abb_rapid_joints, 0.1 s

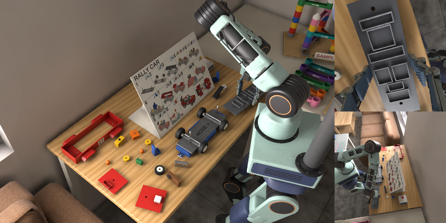R joints 24 63 -58 126 84 49 -19, 135 -359 42, 0 -1 -100, -86 52 0, 79. Torso joints 407. Base. Camera 192 845 1138, 18 -66 -73, -96 -28 1
MoveAbsJ [24.1,63.1,-57.5,126.5,84.5,49.0,-19.4], vmax, fine, tool0;
g_MoveTo 78.6;
Set_torso [406.6];
Set_base [0.0,0.0,0.0];

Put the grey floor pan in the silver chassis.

MoveAbsJ [17.9,58.7,-63.4,129.6,78.2,51.3,-15.0], vmax, fine, tool0;
g_MoveTo 69.1;
Set_base [-0.1,0.0,0.0];
